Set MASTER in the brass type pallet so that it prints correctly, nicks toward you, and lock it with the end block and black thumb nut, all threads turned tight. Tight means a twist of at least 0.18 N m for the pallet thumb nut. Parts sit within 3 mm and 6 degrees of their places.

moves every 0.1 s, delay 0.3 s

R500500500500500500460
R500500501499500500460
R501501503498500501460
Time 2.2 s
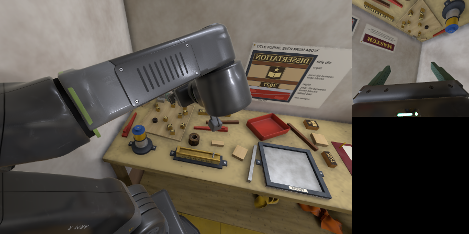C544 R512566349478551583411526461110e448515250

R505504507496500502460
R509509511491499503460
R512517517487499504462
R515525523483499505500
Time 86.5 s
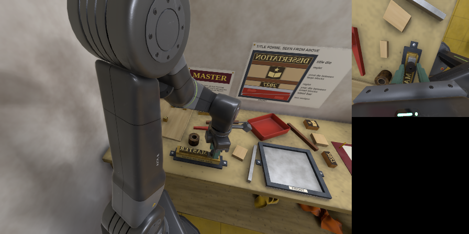C544 R543635336500600500518500402033e493510295

R499500500500442500500
R499500500500442500500
R499500499500442499500
R499499499500442499500
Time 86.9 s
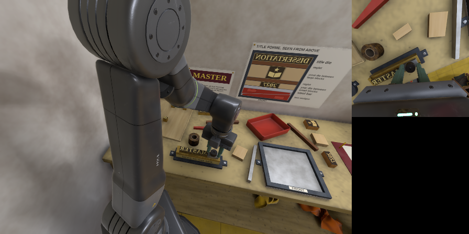C544 R543635336500600500593501462033e493511295

R499499500500442500500
R499500500500442500500
R499500499500441500500
R499499499500441500500
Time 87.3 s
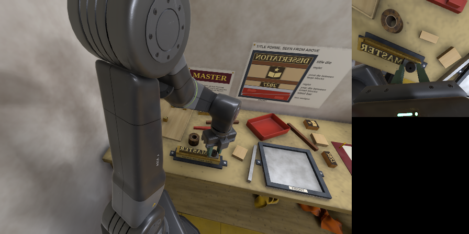C544 R543635336500600500587500548033e493510295

R499499500500442500500
R499500500500444500500
R499500500500451500500
R500500500500460500485
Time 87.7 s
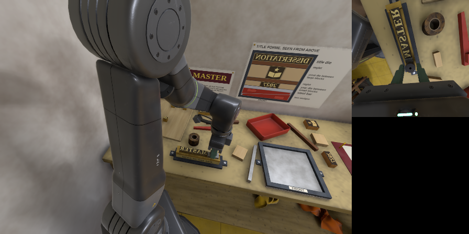C544 R543635336499600500527500596033e493511295

R500499499500477500500
R499499499
hold
R499500500
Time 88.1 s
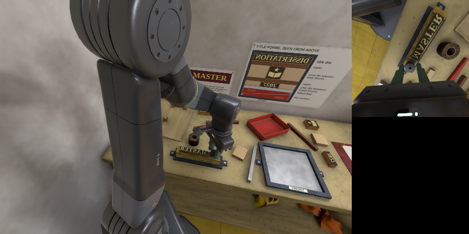C544 R543635336500600499461500592033e493511295

hold
hold
R499500500501500500490
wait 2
R499500500500519500500
R499500500500538500500
R499500500500549500500
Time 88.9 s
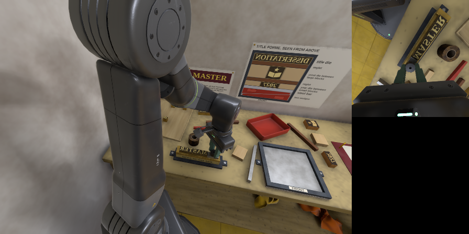C544 R543635336500600500459500591024e493511295

R499500500500555500500
R499500500500558499500
R499500500500558499500
R499500500500558500500
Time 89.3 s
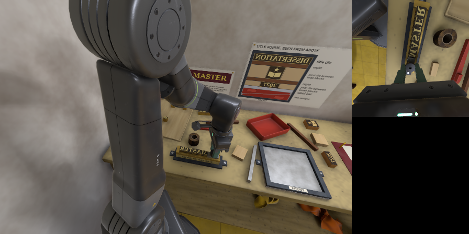C544 R543635336499600500517500598024e493511295

R499500500500558500500
R499500501500558500500
R499500501500558500500
R499500501500559500500
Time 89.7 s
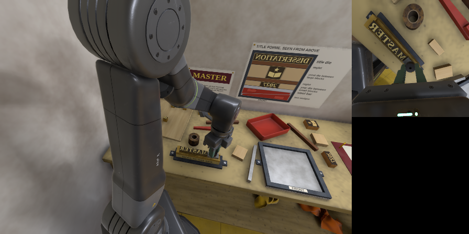C544 R543635336500600500587500548024e493510295

R499500501500559500500
R499500501500558500500
R500500501500558500500
R500500500500558500500
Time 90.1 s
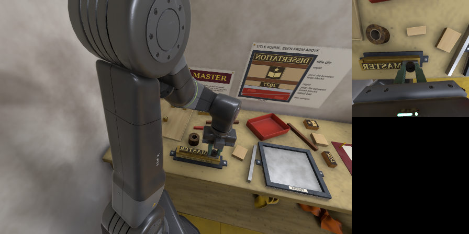C544 R543635336500600500592500462024e493510295

R500500500500558500500
R500500500500558500500
R500500500500558500500
R500500500500559500500
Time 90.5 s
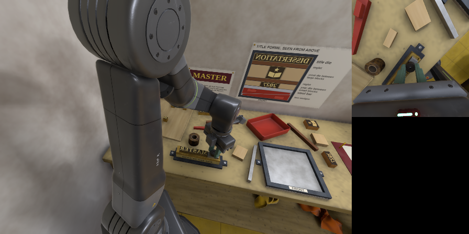C544 R543635336500600500539500408024e493510295

R500500500500559500500
R500500500500558500500
R500500500500558500500
R500500500500558500500
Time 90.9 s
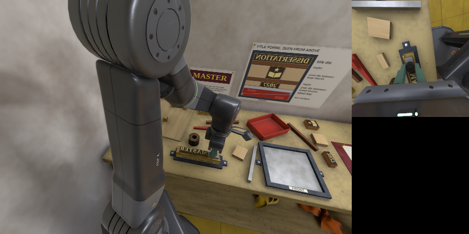C544 R543635336500600500443500418024e493511295

R499500500500557500500
R499500500500552500500
R499500500500543500510
R499500500500526500509
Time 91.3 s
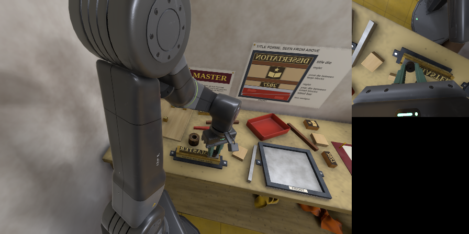C544 R543635336500600500400500492024e493511295

hold
hold
hold
hold
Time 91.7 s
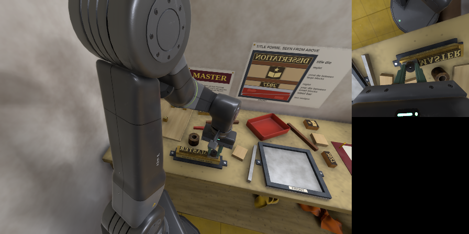C544 R543636336500600500410500543032e493511295

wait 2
R499500499500484500500
R499500499500466500500
R500499500500454500500
R500499500500446500500
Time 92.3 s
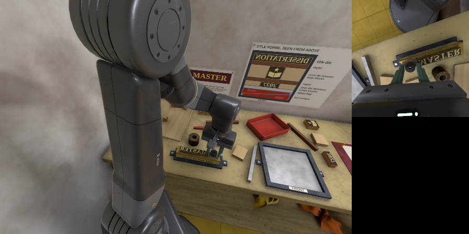C544 R543636336500600500408500540033e493511295

R499500499500443500500
R499500499500442500500
R499499500500442500500
R499499500500442500500
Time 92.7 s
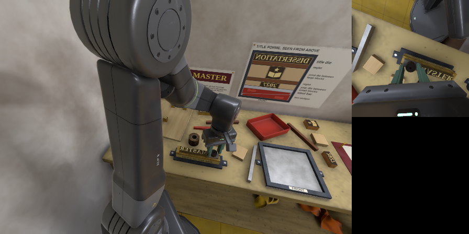C544 R543636336500600500409500458033e493511295

R499500500500441500500
R499500500500441500500
R499500500500442500500
R499499499500442500500
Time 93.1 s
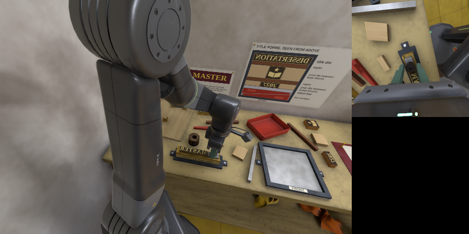C544 R543636336500600500465500406033e493511295

R499499499500442500500
R499500500500442500500
R499500500500442500500
R500499500500442500500
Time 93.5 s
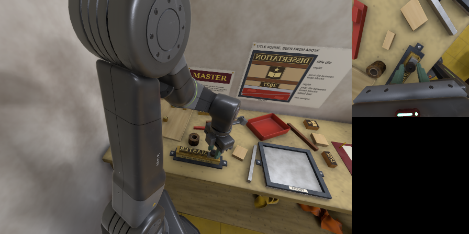C544 R543636336500600500561500421033e493511295

R500499499500442500500
R499500499500442500500
R499500500500442500500
R499500500500441500500
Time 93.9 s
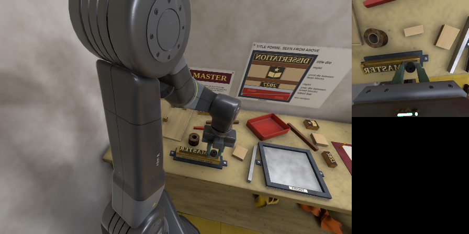C544 R543636336500600500600500497033e493511295

R499499500500441500500
R499499499500442500500
R499500499500442500500
R499500500500443500500
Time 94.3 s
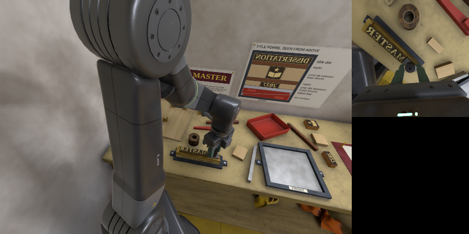C544 R543636336500600500564500577033e493511295

R499500500500451500500
R499499500500461500485
R499499499501478500500
R499500499501493500500
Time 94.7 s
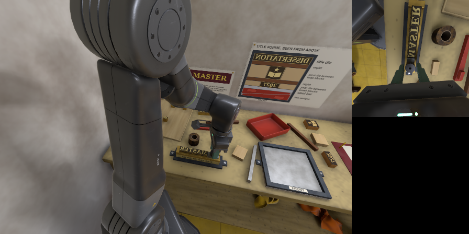C544 R543636336500600499486500599033e493511295

R499500500500499500500
hold
R500499500
hold
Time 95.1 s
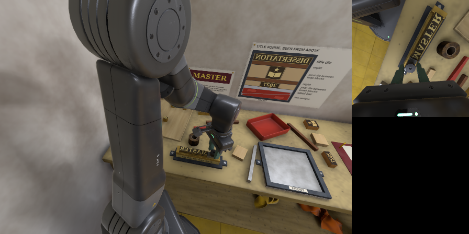C544 R543636336500600500467500594026e493511295

hold
R500499500500516499490
R500499500500534499500
R500499500500547500500
R500499500500554500500
R500499500500557500500
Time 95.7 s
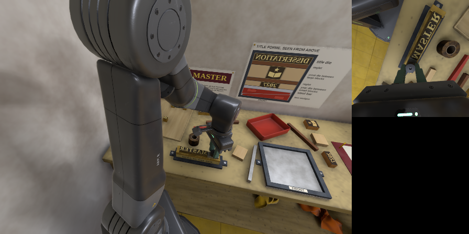C544 R543636336500600500484500599024e493511295

R500499500500558500500
R500499500500559500500
R500499500500559500500
R499499500500558500500
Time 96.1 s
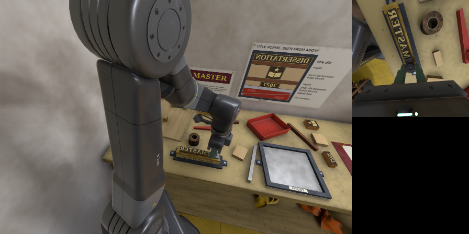C544 R543636336500600500561500579024e493511295

R499499500500558500500
R499499500500558500500
R499499500500558500500
R499499500500558500500
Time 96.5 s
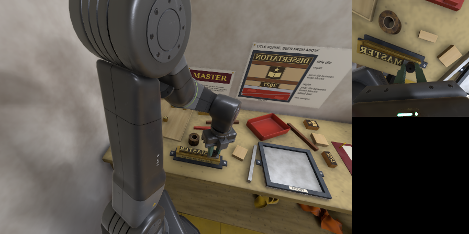C544 R543636336500600500599500513024e493511295

R499499500500558500500
R499499500500559500500
R499499500500559500500
R499499500500558500500
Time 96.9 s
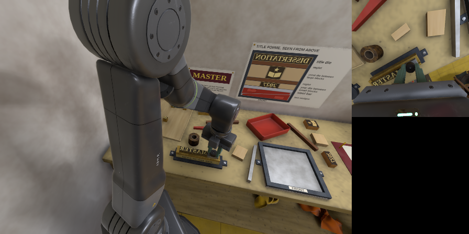C544 R543636336500600500564500423024e493511295

R499499500500558500500
R499499500500558500500
R499499500500558500500
R499499500500558500500
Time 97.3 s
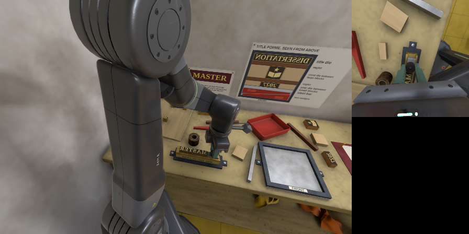C544 R543636336500600500480500402024e493511295

R499499500500558500500
R499499501500559500500
R499499501500557500500
R499499501500550500500
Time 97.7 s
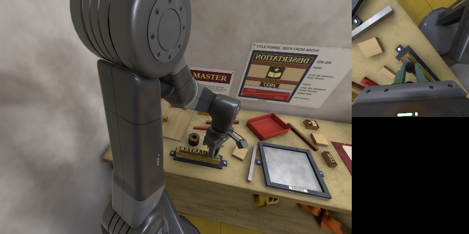C544 R543636336500600500411500454024e493511295

R499499501500540499510
R499499501500522499509
R499499501500507500500
hold
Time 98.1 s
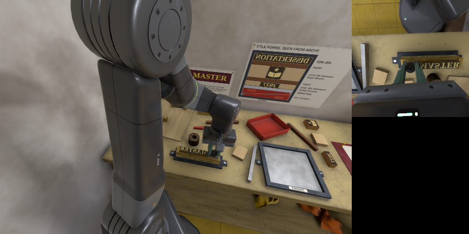C544 R543636336500600500403500525024e493511296

R499500499
hold
hold
hold
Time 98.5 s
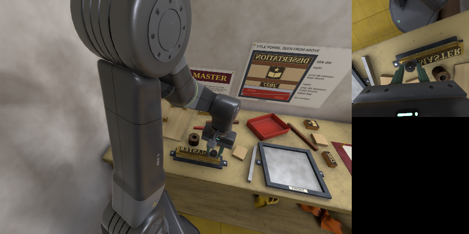C544 R543636336500600499410500544033e493511295

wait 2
R499499500501484500500
R500499500501466500500
R500500499500454500500
R499500499500446500500
R499500500500443500500
